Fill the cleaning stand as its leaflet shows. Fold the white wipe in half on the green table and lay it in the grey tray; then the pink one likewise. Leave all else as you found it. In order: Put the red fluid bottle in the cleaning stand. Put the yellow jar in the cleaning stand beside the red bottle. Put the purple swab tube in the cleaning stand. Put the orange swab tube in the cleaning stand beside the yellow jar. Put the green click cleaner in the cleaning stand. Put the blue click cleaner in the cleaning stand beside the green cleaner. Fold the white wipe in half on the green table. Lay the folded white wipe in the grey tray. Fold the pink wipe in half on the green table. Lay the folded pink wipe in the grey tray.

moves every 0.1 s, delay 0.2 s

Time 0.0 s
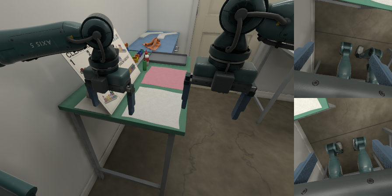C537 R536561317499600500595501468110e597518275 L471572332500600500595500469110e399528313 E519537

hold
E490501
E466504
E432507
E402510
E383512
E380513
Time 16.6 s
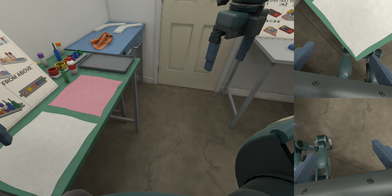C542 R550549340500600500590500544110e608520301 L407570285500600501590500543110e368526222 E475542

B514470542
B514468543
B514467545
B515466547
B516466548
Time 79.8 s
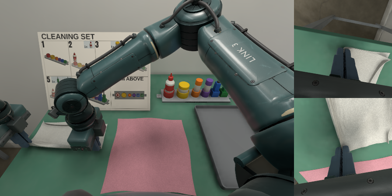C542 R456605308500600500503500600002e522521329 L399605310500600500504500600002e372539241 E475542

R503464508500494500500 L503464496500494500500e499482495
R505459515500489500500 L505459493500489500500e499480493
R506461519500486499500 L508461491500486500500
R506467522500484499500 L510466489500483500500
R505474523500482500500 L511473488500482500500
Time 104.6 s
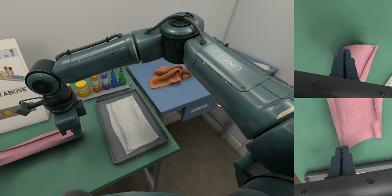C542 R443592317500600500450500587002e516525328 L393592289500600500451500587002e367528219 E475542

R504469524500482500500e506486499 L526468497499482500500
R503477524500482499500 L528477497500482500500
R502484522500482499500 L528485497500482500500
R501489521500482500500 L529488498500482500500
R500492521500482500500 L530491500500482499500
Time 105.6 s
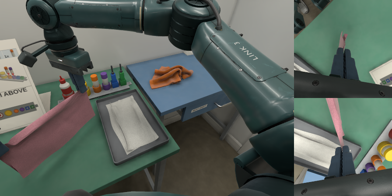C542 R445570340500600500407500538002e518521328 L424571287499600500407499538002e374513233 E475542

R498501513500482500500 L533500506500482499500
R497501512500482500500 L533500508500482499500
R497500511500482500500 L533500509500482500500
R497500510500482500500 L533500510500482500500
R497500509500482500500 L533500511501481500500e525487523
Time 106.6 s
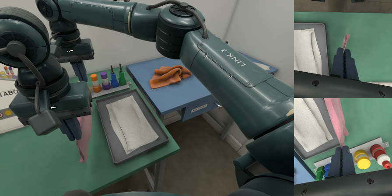C542 R443571352500600500405500470002e512524326 L460571297499600500405499470002e400501261 E475542

R527524514500493500500 L538524519501493500500
R530529516 L534529517
R531532515 L532532515
R531533515 L531533514
R531533515 L530533514
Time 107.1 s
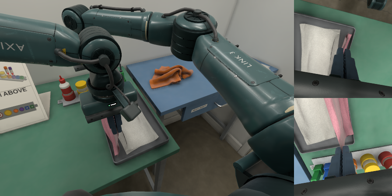C542 R455582359500600500410500456002e526530333 L480582308499600500410499456002e419507275 E475542

R530532514e524512506 L529533514
R527528513e521510504 L527530513
R523524511e517510503 L523525511
R518519509 L518519509
R513513507 L514514506
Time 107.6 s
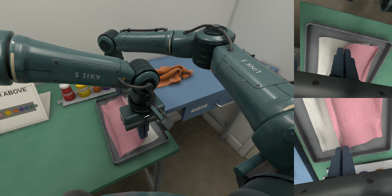C542 R471600367500600500410500456002e539538336 L496600315499600500410499456002e436519284 E475542

R507507503 L507507503
R502502501 L502502501
hold
hold
R500500500499500500527 L500500500500500500527
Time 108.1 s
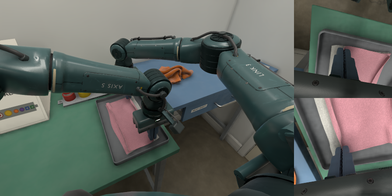C542 R476605369500600501410500456002e542540336 L501605318500600500410500456002e440522285 E475542

hold
hold
hold
hold
hold
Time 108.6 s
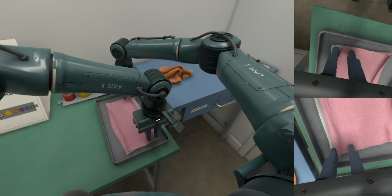C542 R476605369500600500410500456029e542540336 L501605318500600500410500456028e440522285 E475542

R500498500 L500498500
R500489500 L500490500
R500479500 L499479500
R500469500 L497469499
R500463500 L494463497
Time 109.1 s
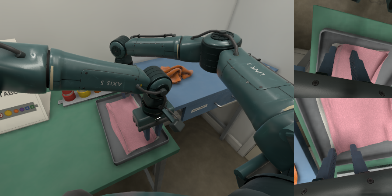C542 R476599369500600500410500456029e542538336 L501598318500600500410500456029e439520284 E475542

R500464500e501481498 L483465492
R500469500e499483498 L471470487
R500474500e499487498 L463474484
R500476501e499489498 L462476482
R500477501e498489498 L462476482
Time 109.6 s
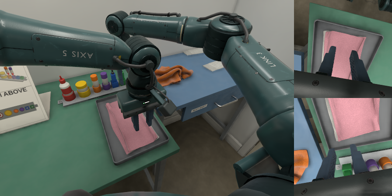C542 R476582369500600500410500456029e542529335 L489582312500600500410500456029e426508278 E475542

R499477500 L462477483499500500500
R500479500 L464479484
R500480500 L467481485
R500485500 L475485488
R500490500 L483490492
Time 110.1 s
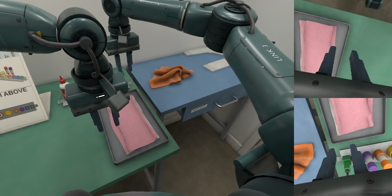C542 R476569369500600500410500456029e541524334 L468569302500600500410500456029e406501265 E475542

L492495497
hold
hold
R500500500 L500500500
hold
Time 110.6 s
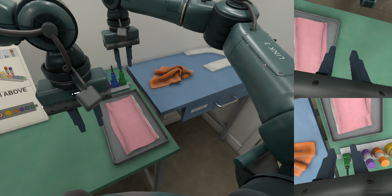C542 R476567369500600500410500456029e541523334 L465567301500600500410500456029e402500262 E475542

hold
hold
hold
hold
hold
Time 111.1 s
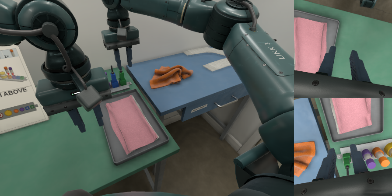C542 R476567369500600500410500456029e541522334 L465567301500600500410500456029e402500262 E475542

hold
hold
hold
hold
hold
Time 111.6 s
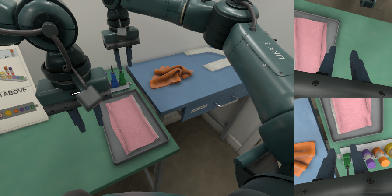C542 R476567369500600500410500456029e541522334 L465567301500600500410500456029e402500262 E475542

done
